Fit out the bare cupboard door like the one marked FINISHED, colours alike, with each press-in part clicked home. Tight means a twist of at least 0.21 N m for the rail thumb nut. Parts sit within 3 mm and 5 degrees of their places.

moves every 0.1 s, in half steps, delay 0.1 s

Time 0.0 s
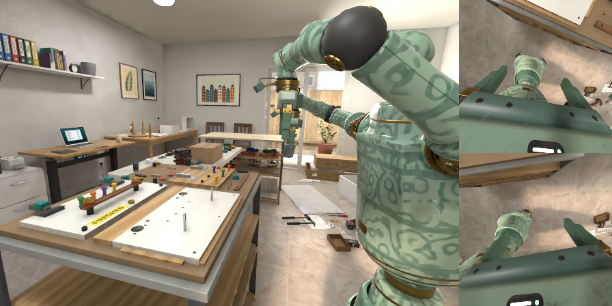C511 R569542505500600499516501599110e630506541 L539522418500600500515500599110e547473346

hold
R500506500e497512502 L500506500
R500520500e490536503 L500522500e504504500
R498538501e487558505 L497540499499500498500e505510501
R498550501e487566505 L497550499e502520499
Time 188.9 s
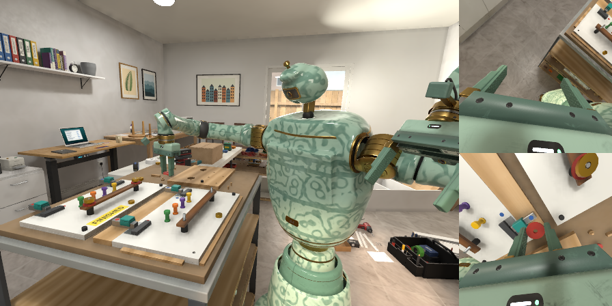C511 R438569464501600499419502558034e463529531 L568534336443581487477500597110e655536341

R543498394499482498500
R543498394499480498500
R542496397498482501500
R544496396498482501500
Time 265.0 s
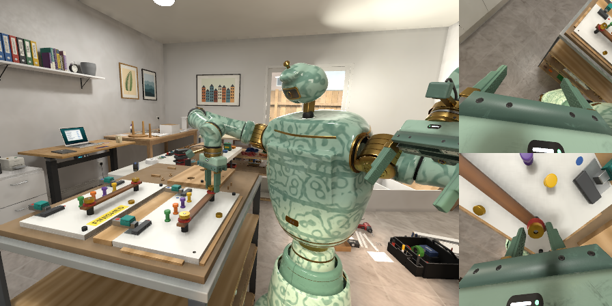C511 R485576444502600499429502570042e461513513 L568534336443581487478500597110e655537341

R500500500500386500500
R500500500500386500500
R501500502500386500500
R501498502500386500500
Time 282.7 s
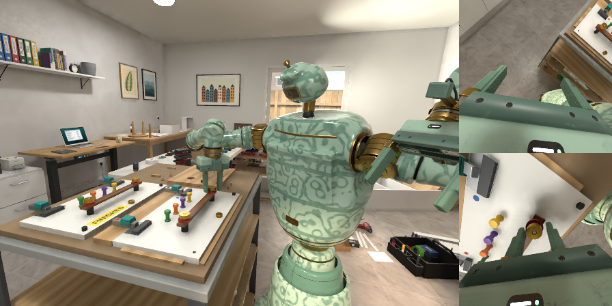C511 R485577444501600499589499546042e458541510 L568534336443581487478500597110e655536341

R500498500500500500460
R500498500500500500460
R503500501499500498469
hold
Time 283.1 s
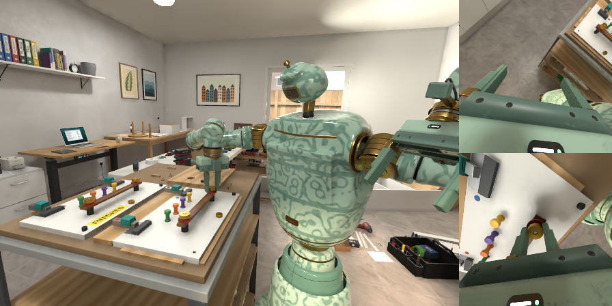C511 R485577444501600499589499546029e458540510 L568534336443581487478500597110e655536341

R503500501502508499500
R504500502502546499500
R504500502499588498500
R504500502499612498500
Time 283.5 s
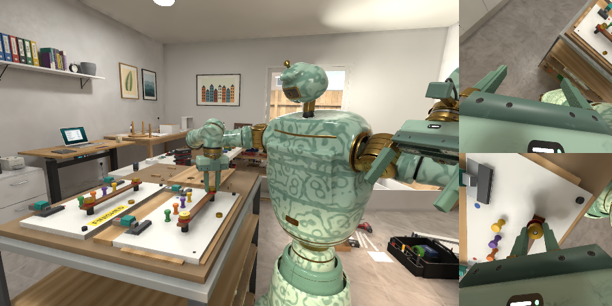C511 R485577444502600499597499526029e458539510 L568534336443581487478500597110e655536341

R504500502500614500500
R505500501500614500500
R506500503500616500500
R506500503500616500500e500474504
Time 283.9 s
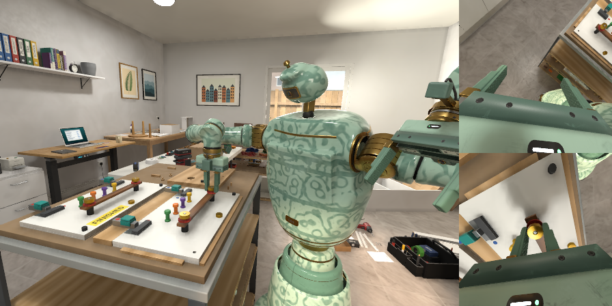C511 R484577444501600499585498448028e458532512 L568534336443581487478500597110e655536341

R506500503499616498500
R506500503499616498500
R508500502499616498500
R508500502501614497500
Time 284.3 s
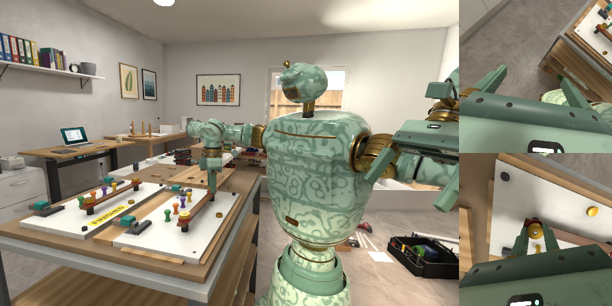C511 R484577444501600499519498402028e458526513 L568534336443581487478500597110e655536341

R507500500501616497500
R503500501502616499500
R504500502500614500500
R504500502500616500500
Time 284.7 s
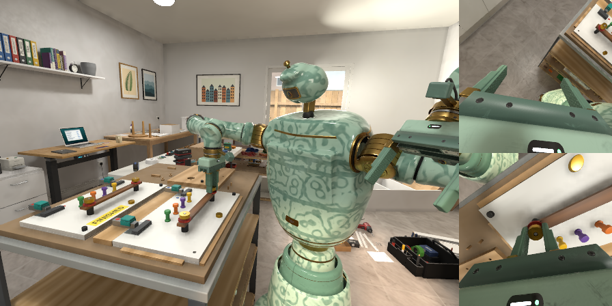C511 R485577443502600499441500419027e459520513 L568534336443581487478500597110e655536341

R504500502501616497500
R505500504501616497500
R505500504501616497500
R505500504502616499500
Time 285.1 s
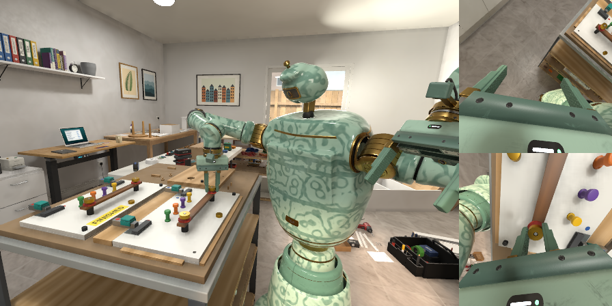C511 R484577443501600499401501488027e460514513 L568534336443581487478500597110e655536341

R505498504502616499500
R506498506499616498500
R507498505499616498500
R507498505501616497500
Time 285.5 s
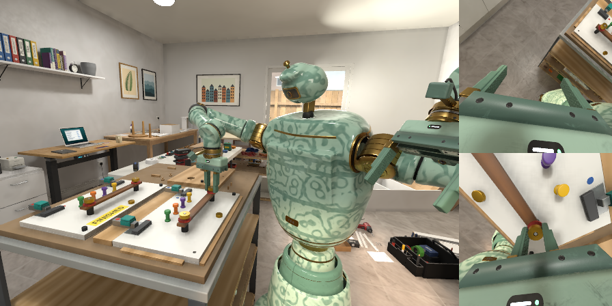C511 R484577443501600499424502565027e462507513 L568534336443581487478500597110e655536341

R507498505501614497500
R507498505501616497500
R509498504501616497500
R509498504501618497500
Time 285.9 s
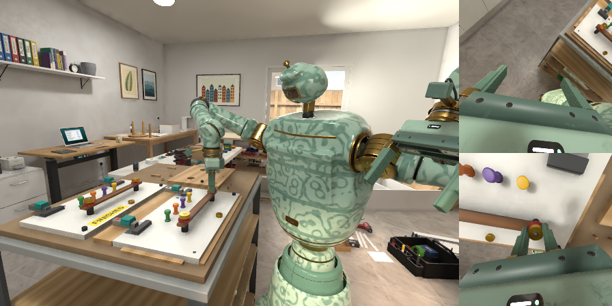C511 R484577443501600499495501600027e465500512 L568534336443581487478500597110e655536341

R508498502501610497500
R508498502502570499500
R508498502501530497500
hold
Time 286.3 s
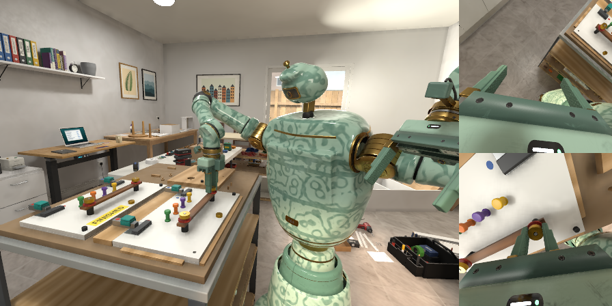C511 R484577444501600499553500584027e468494510 L568534336443581487478500597110e655536341

hold
R508498502500500500515
hold
hold
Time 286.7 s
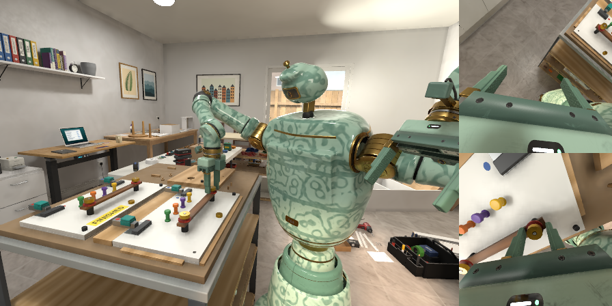C511 R485577444501600499555500584042e468493510 L568534336443581487478500597110e655536341

hold
R500500500499492498500
R500500500500454500500
R500500500500414500500
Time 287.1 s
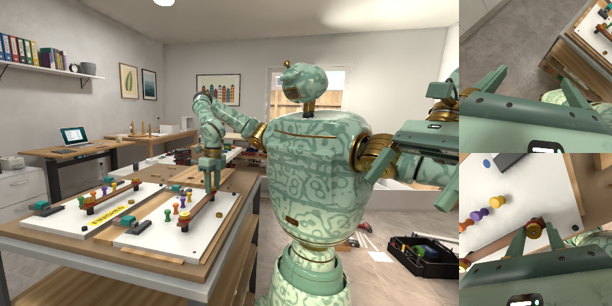C511 R485577444502600499550500587042e468494511 L568534336443581487478500597110e655536341

R500500500500392500500
R500500500500388500500
R501500502500386500500
R500500500500388500500
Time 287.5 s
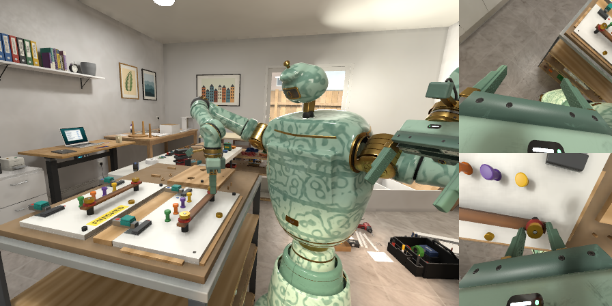C511 R485577444502600499476501597042e465500512 L568534336443581487478500597110e655536341

R500500500500386500500
R500500500500386500500
R501500502500386500500
R501500502500386500500
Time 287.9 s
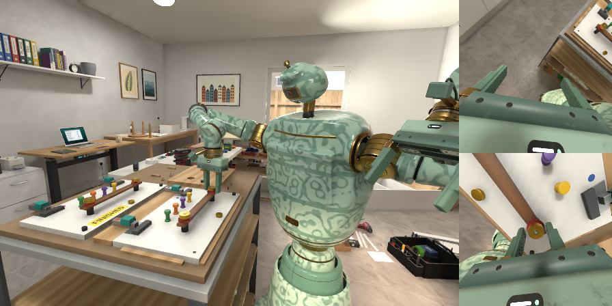C511 R485577444502600499412502548042e462507513 L568534336443581487478500597110e655536341

R500500500500388500500
R500500500500388500500
R500498500500388500500
R503498501500388500500
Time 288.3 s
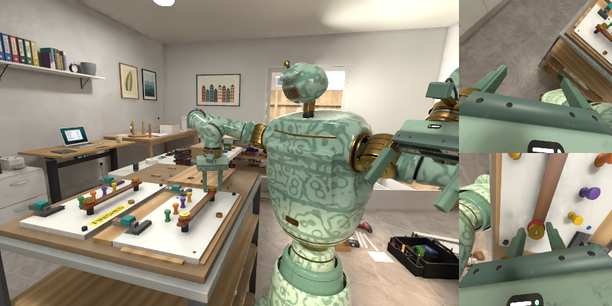C511 R485577444502600499405502469042e460514513 L568534336443581487478500597110e655536341

R503500501500388500500
R500500500500388500500
R500500500500388500500
R500500500500388500500
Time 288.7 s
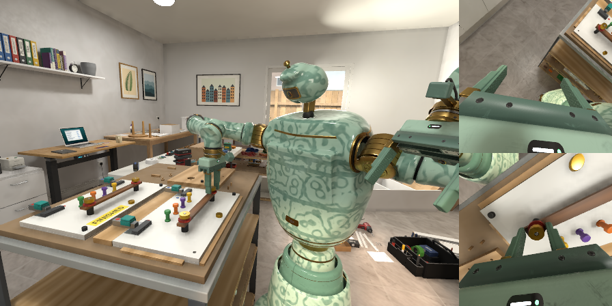C511 R485577444502600499457500410042e459520513 L568534336443581487478500597110e655536341

R500500500500386500500
R500500500500386500500
R500500500500386500500
R500500500500384500500
